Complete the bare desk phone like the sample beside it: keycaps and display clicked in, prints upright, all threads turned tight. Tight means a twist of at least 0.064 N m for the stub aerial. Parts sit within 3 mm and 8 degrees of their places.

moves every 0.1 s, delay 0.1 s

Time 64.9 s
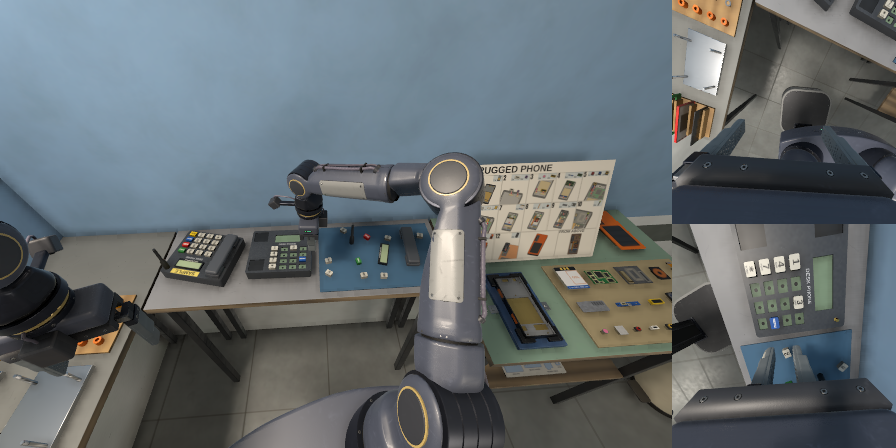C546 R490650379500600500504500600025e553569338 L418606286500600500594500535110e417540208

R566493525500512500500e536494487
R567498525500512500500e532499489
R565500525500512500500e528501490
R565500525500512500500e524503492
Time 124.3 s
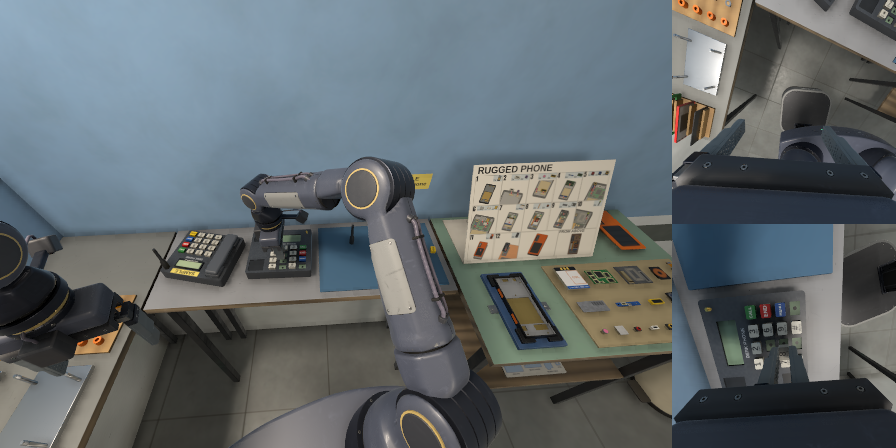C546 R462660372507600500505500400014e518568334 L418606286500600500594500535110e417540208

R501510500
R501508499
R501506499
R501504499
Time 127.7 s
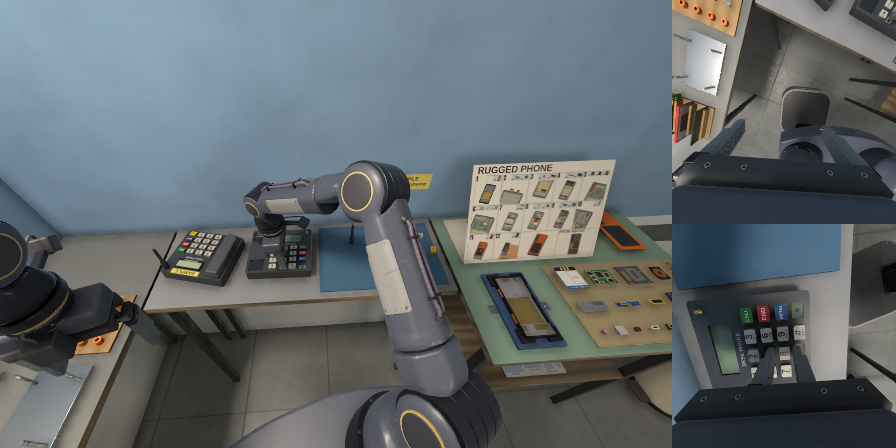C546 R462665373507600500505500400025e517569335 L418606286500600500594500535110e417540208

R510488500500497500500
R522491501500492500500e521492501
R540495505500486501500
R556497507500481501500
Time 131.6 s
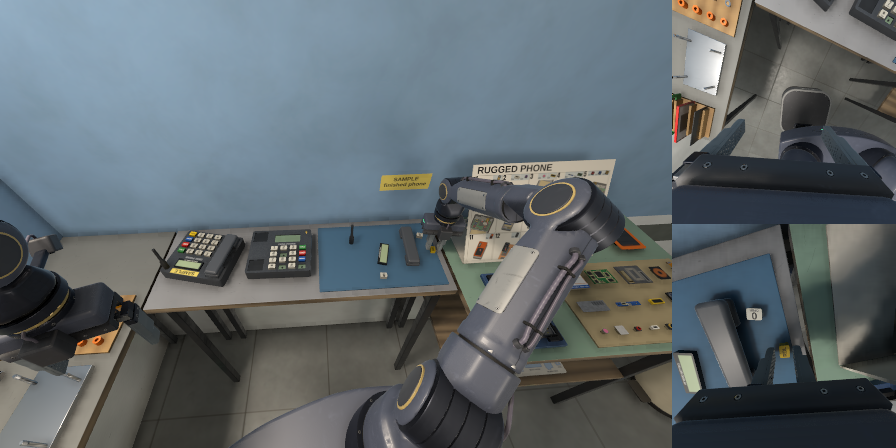C546 R579671388499600500600500491025e588571322 L418605286500600500594500535110e417540208

R500501499
hold
hold
R500499499500500500475
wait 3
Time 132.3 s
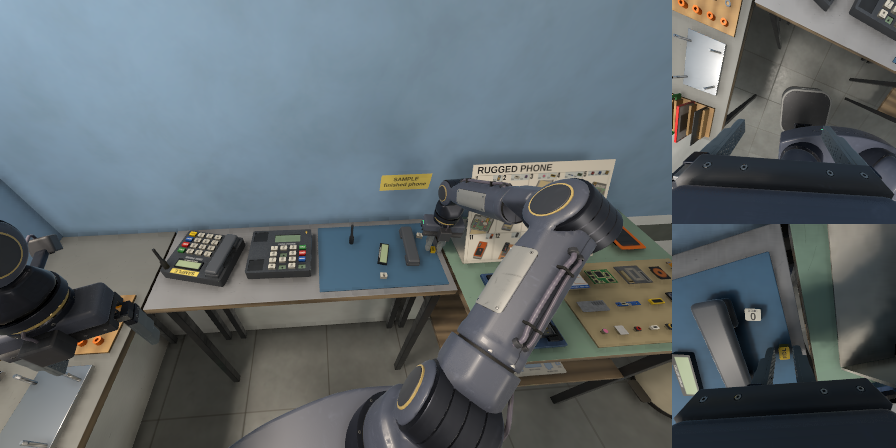C546 R579672388500600500600500491025e588571322 L418605286500600500594500535110e417540208

hold
hold
R499495499
R499489499e501496496
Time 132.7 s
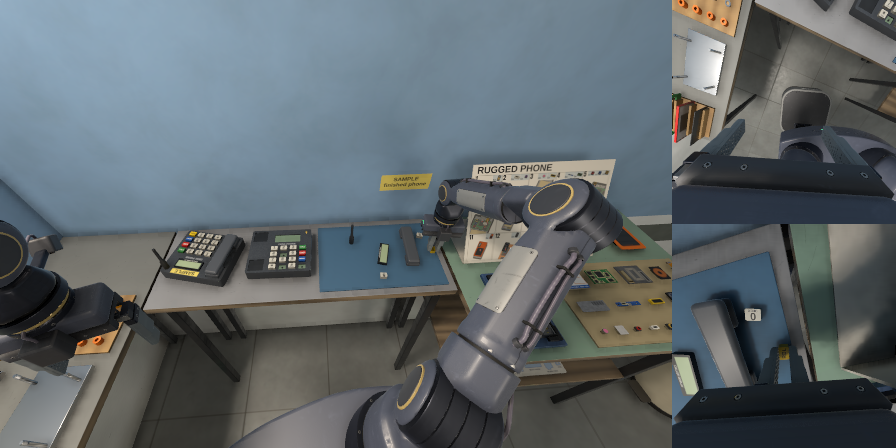C546 R579672388499600500600500491014e588571322 L418605286500600500594500535110e417540208

R491478497501504500500e497488493
R478465494500509500500e490479490
R460463491500516499500e482475491
R444474488500522500500
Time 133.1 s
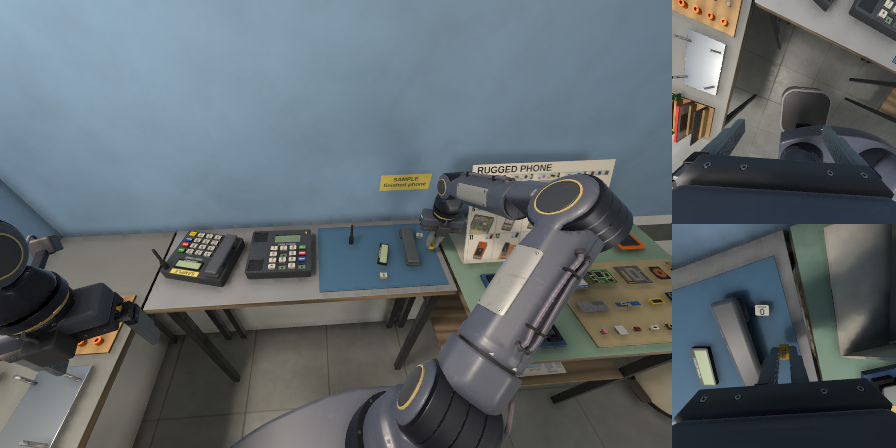C546 R573661387500600500598500483014e584563318 L418606286500600500594500535110e417540208

R433486486500526500500
R431494485500528500500
R430498485500528500500
R430499485500528501500
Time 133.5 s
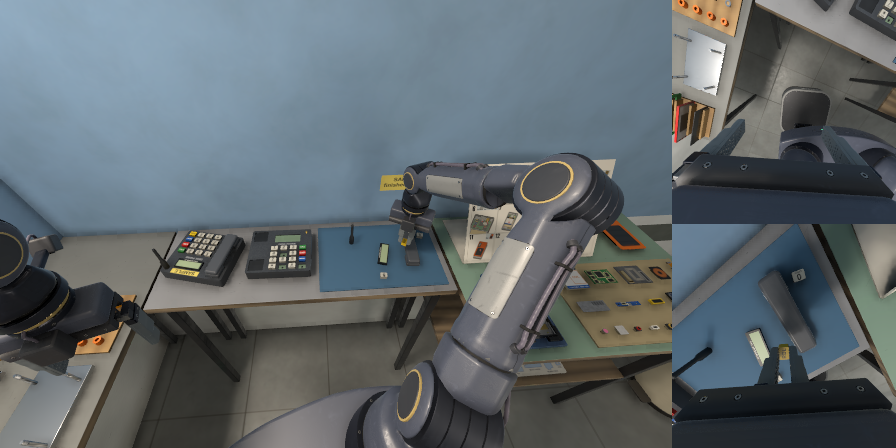C546 R542656380501600500583500444014e572557320 L418605286500600500594500535110e417540208

R429499485500529501500e470498514
R429499485500529501500
R430500485500529501500
R430500485500529500500
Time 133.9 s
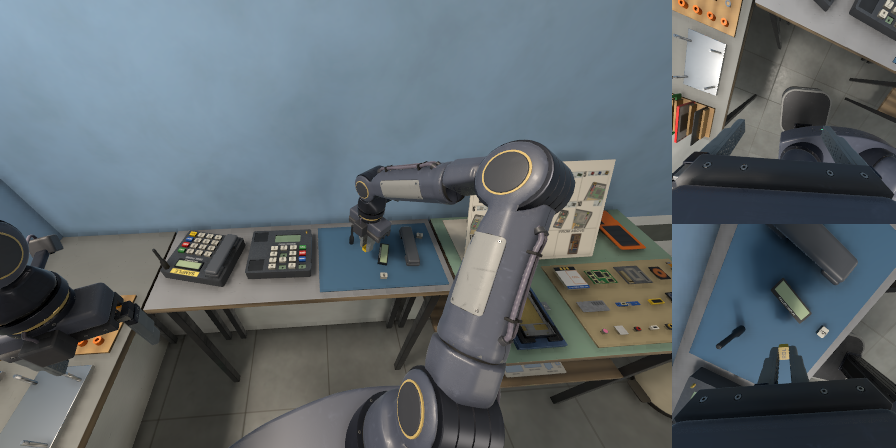C546 R516656375500600500558500418014e558556326 L418606286500600500594500535110e417540208

R431499485500529500500e457504512
R431499485500528500500e456505511
R439499487500525501500e459506508
R453499490501520501500e466505504
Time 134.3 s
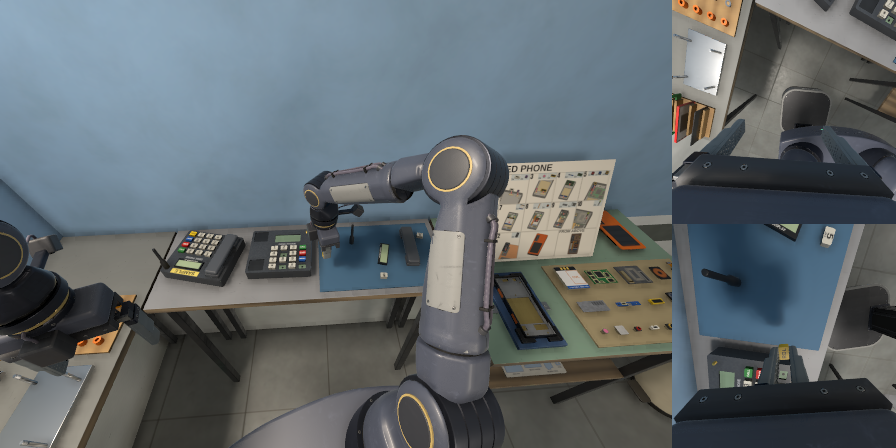C546 R487656369501600500521499402014e540558330 L418606286500600500594500535110e417540208

R470499493501513501500
R486499496500506500500
R497502499500502500500
R501506500
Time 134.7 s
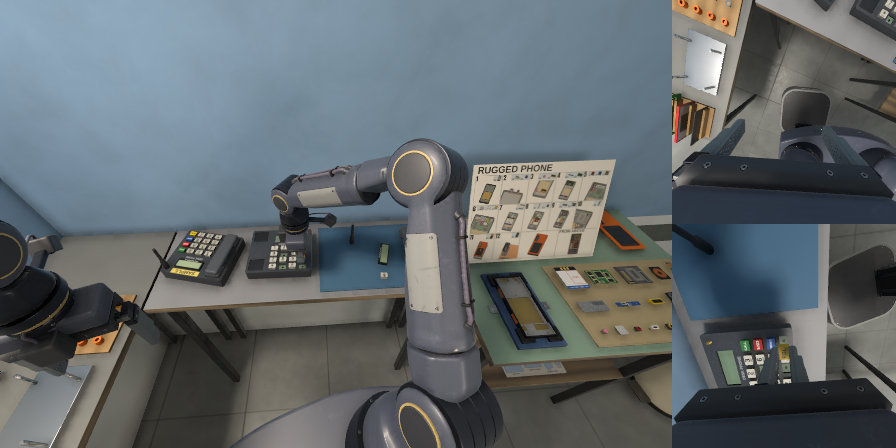C546 R476656367500600500505500400014e533559331 L418605286500600500594500535110e417540208

R501506500
hold
hold
R501499499
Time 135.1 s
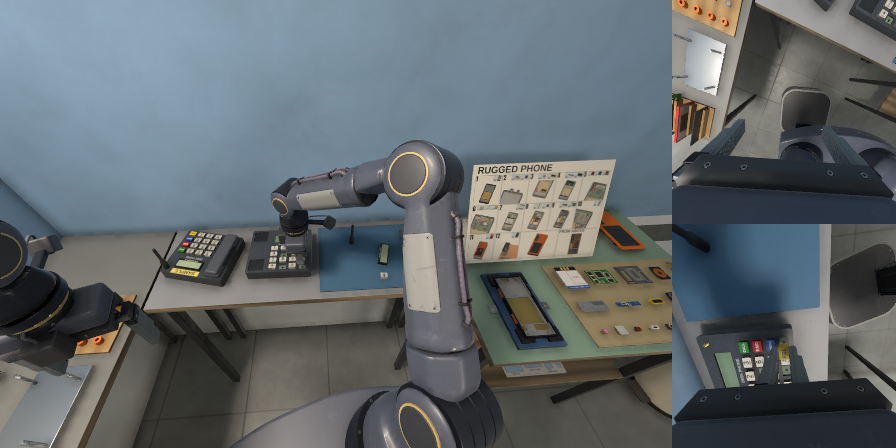C546 R476658367500600500505500400014e533559331 L418606286500600500594500535110e417540208

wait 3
R502499499
hold
hold
R501500500
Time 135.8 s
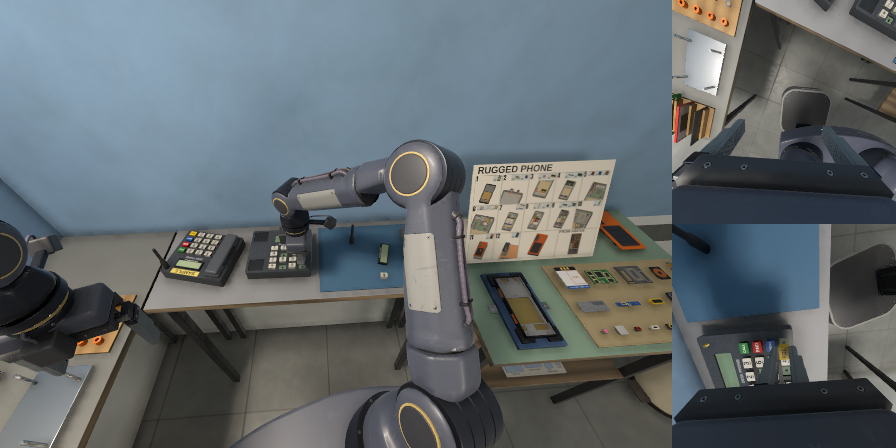C546 R476658367500600500505500400014e533559331 L418606286500600500594500535110e417540208

hold
R501501499
R500505499
R500510499
R501511499
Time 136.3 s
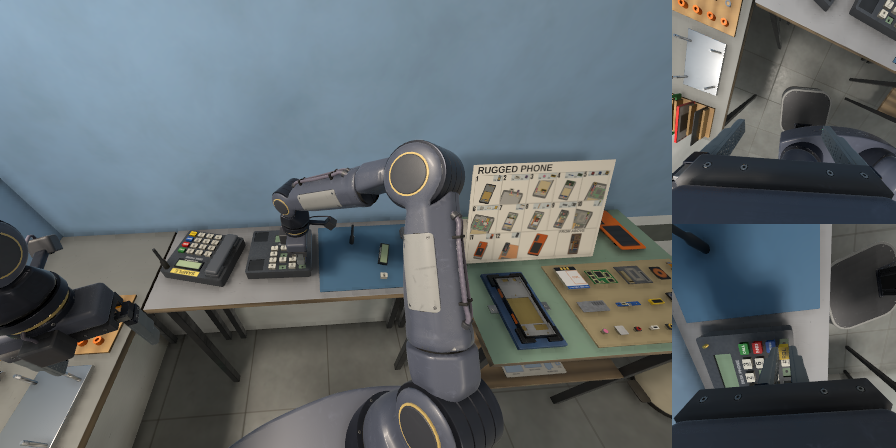C546 R476660367500600500505500400014e533560332 L418605286500600500594500535110e417540208

R501510499
R501507499
R501504500
R501502500
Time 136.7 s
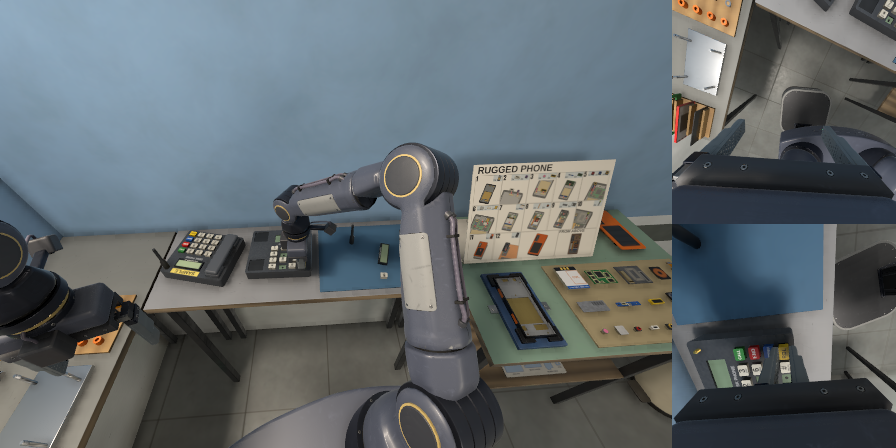C546 R476663367500600500505500400014e532561333 L418606286500600500594500535110e417540208

R501502500
R500502499
hold
hold
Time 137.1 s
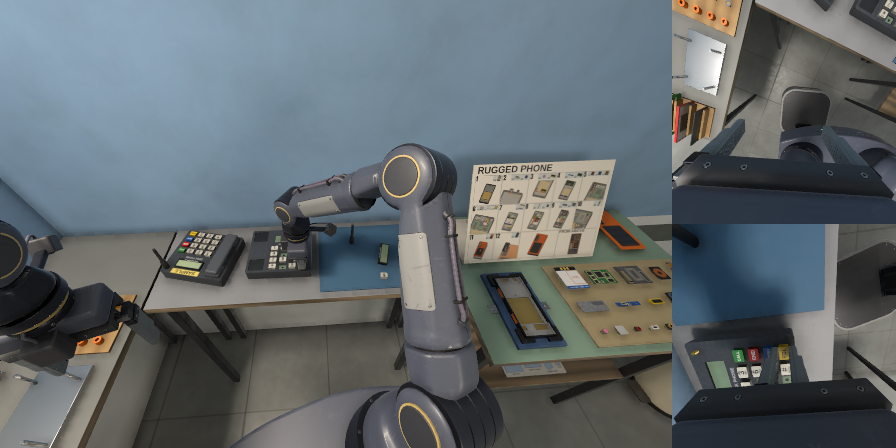C546 R476664368500600501505501400014e532562333 L418606286500600500594500535110e417540208

R501499499
hold
hold
hold
R500500500500500500510
R500500500500500500506
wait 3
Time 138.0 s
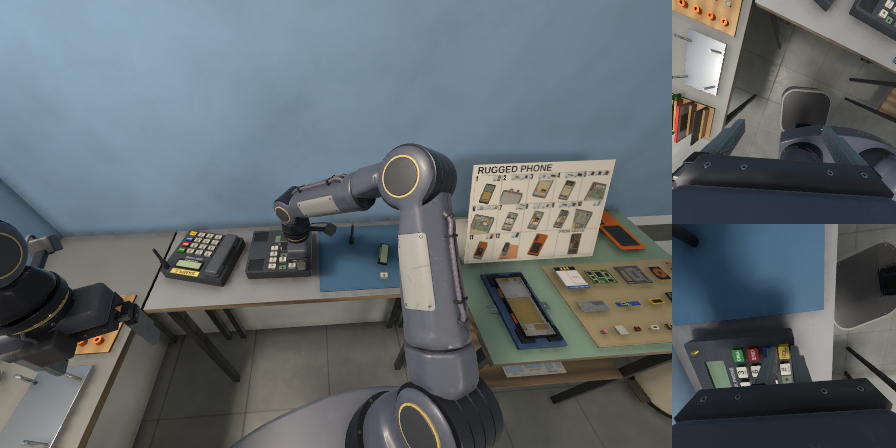C546 R476664368500600500505500400020e532562333 L418606286500600500594500535110e417540208

hold
R501498499
R501496499
R501495499
R500496499
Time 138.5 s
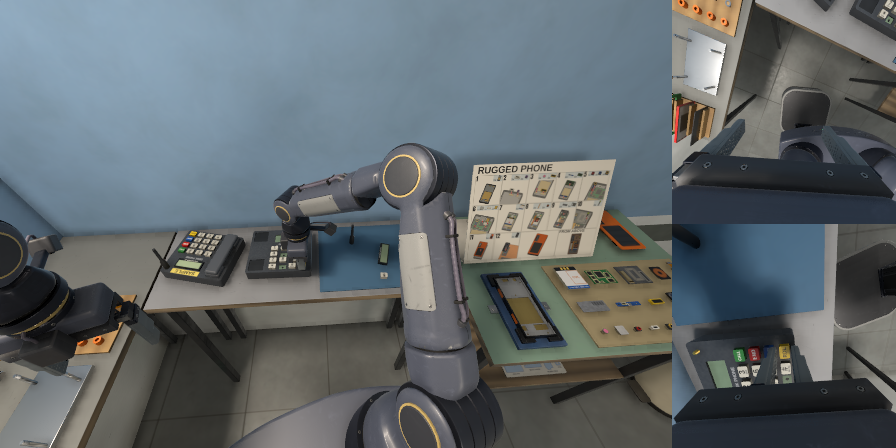C546 R477663367500600500505500400020e532561333 L418606286500600500594500535110e417540208

hold
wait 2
R501499499500500500488
hold
hold
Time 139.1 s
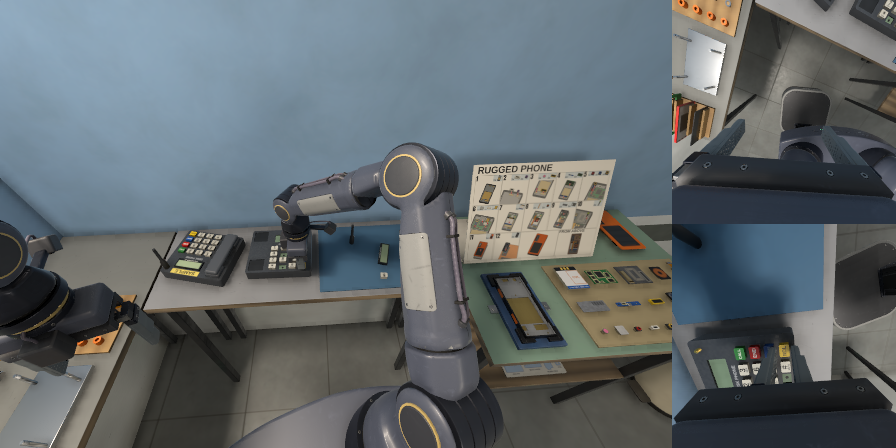C546 R476663367500600500505500400019e532561332 L418606286500600500594500535110e417540208

hold
R501500500
R501502500
R501505499
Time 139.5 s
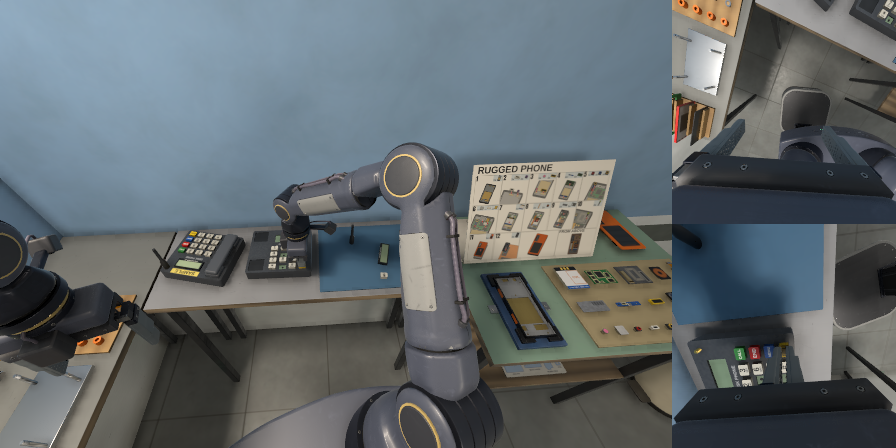C546 R477663368500600500505500400006e532561333 L418606286500600500594500535110e417540208

R501507499
R500508499
R500511499
R501512499
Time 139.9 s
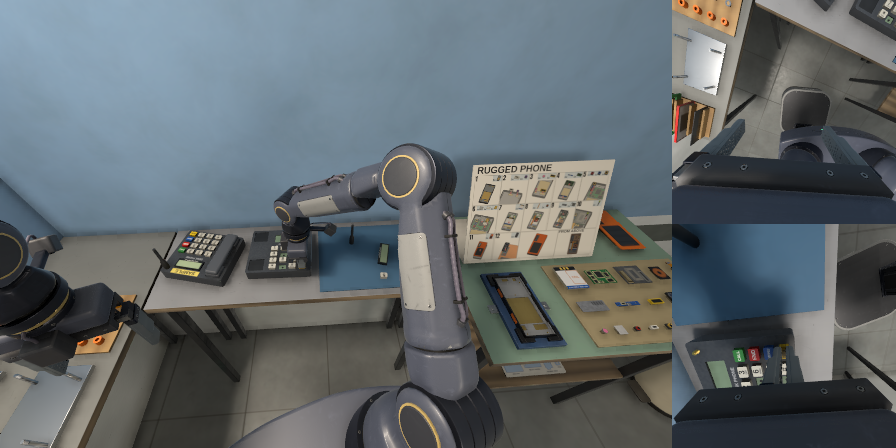C546 R476664368500600501505501400006e531562334 L418606286500600500594500535110e417540209

R501507499
R501503499
R501498499
R501495499
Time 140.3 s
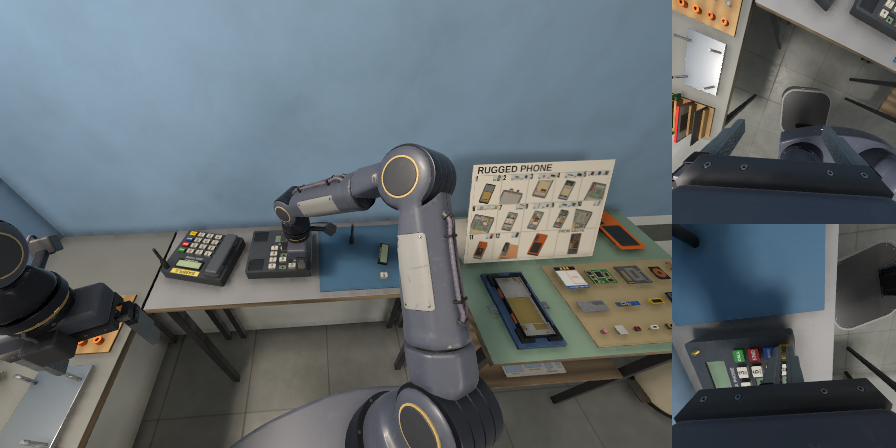C546 R477664368500600500505500400006e531562333 L418606286500600500594500535110e417540208

R500494499
hold
hold
hold
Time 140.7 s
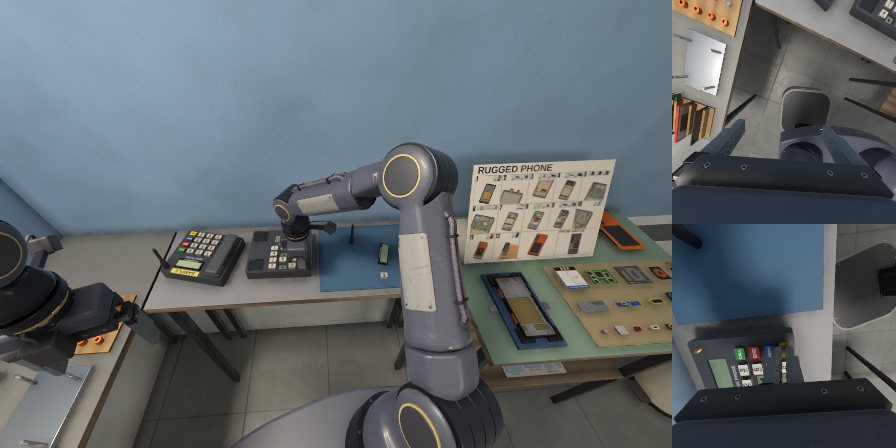C546 R476663368500600500505500400006e532561332 L418605286500600500594500535110e417540208

R502493499500500500519
R504486500
R514478504500501501500
R528476509500502500500
R545484516500504500500e531492494
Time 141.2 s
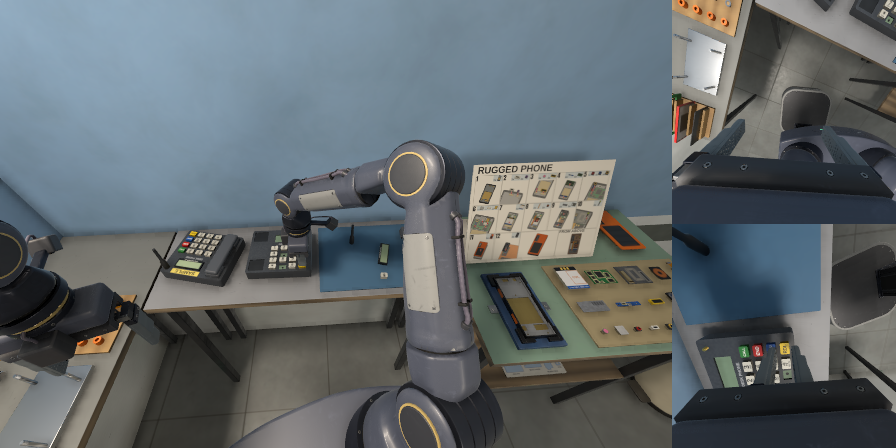C546 R480656369500600500504500400025e537557329 L418606286500600500594500535110e417540208

R557494520500505500500e535496496
R565499523500505500500e535498495
R567499524500505500500e532499495
R566499524500505500500e529501496
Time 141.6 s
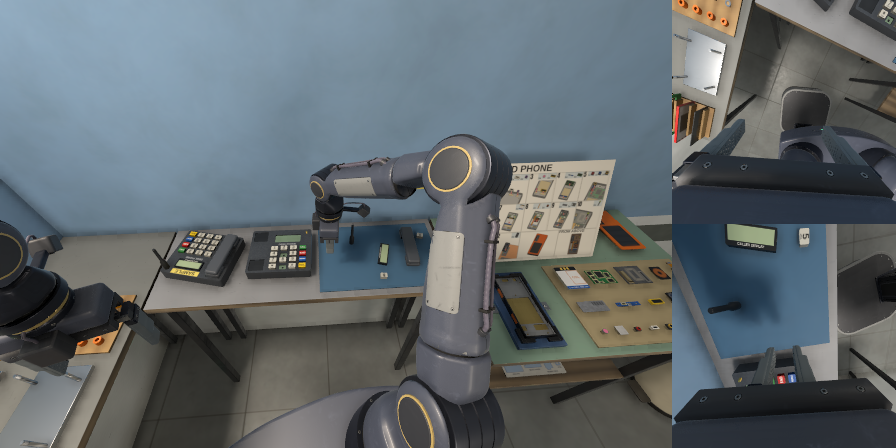C546 R504654377500600500497500400025e551555327 L418606286500600500594500535110e417540208

R567500524500505500500e528503497
R565500523500505500500e525506498
R565499523500505500500e523508499
R566499524500505499500e522510501
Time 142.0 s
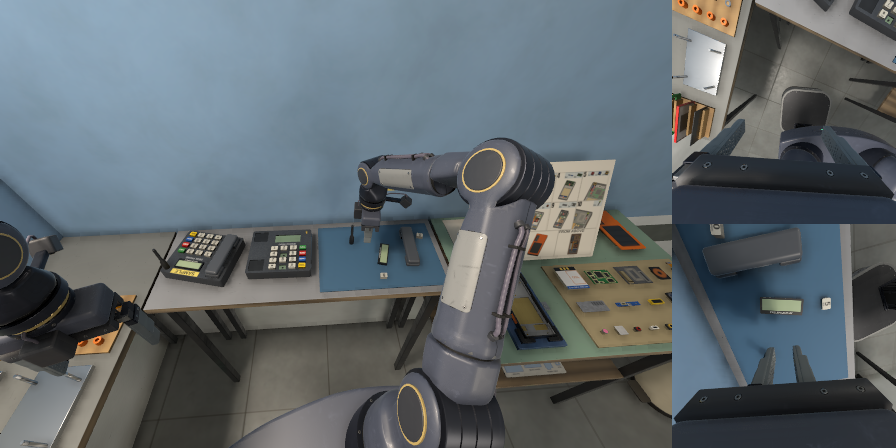C546 R531654388499600500490500401025e562558326 L418606286500600500594500535110e417540208

R567500524500505499500
R565500523501505500500
R562500522501505500500
R550503517500504500500
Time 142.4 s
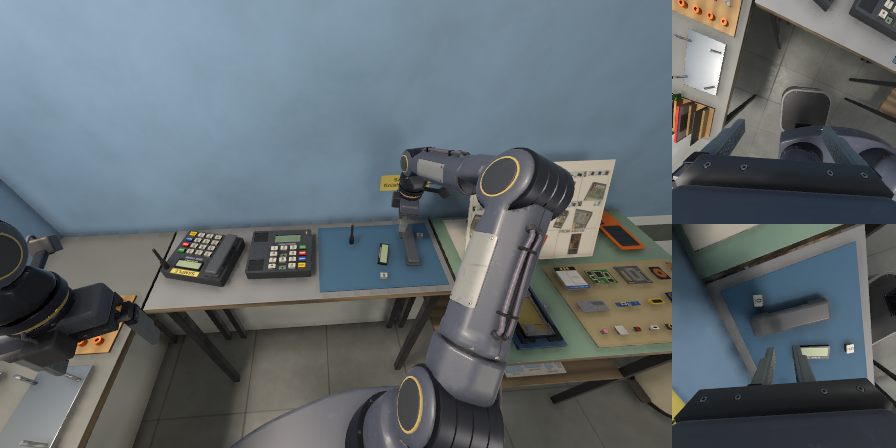C546 R562654399499600500482500402025e570563328 L418606286500600500594500535110e417540208

R536510512500503499500
R518520506
R507526502
R501523500
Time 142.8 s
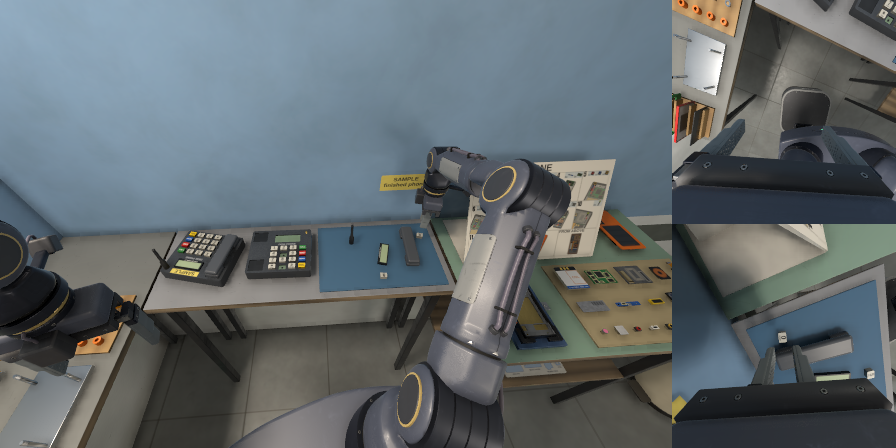C546 R572660403500600500479500402025e573570331 L418606286500600500594500535110e417540208

R500514499
R499506499
R499501499
hold
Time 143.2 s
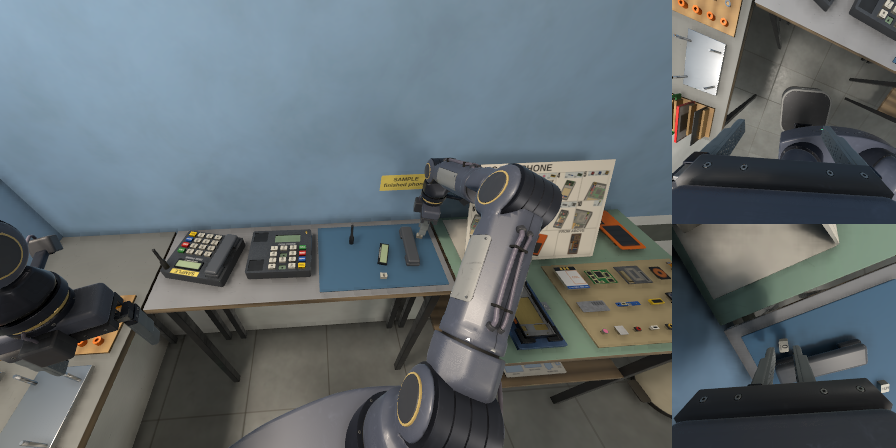C546 R572666403500600500479500402025e573572333 L418606286500600500594500535110e417540208

hold
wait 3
R499498499
hold
hold
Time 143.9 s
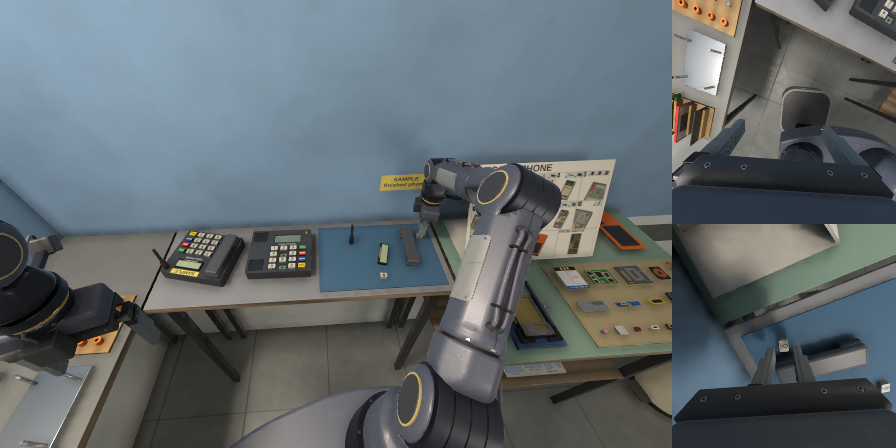C546 R571665403500600500479500402025e573571333 L418606286500600500594500535110e417540208

hold
R500505499e504505501
R500511499
R501514499
R501511499
